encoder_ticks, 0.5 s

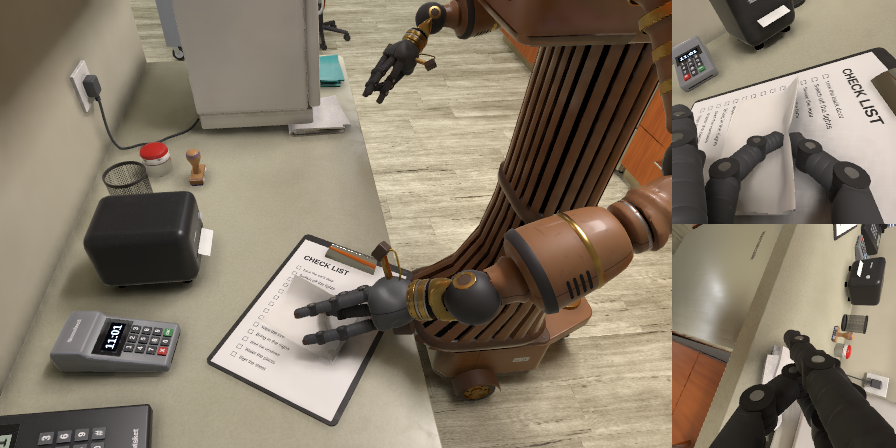R joints -44 8 130 48 -45 -54, 330 -135 979, 63 53 -57, 44 37 82, 0, tips 0 25 136, 23 9 156, 0 34 156, -23 9 155. L joints -19 44 81 -56 29 154, 496 452 917, 79 -39 -47, -58 -73 -36, 0, tips 0 10 146, 23 -87 141, 0 -7 148, -23 -82 144. Torso joints 931. Camera 539 932 1551, -7 -73 -69, -100 10 0
1548,2137,3531,2590,1536,1431,0,0,25,136,23,9,156,0,34,156,-23,9,155,1831,2550,2974,1408,2383,3797,0,0,10,146,23,-87,141,0,-7,148,-23,-82,144,931

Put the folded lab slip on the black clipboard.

1548,2136,3530,2589,1535,1431,0,0,31,131,23,9,155,0,22,155,-23,9,155,1820,2586,3003,1418,2404,3815,22,0,22,145,23,-97,133,0,-20,147,-23,-103,129,931
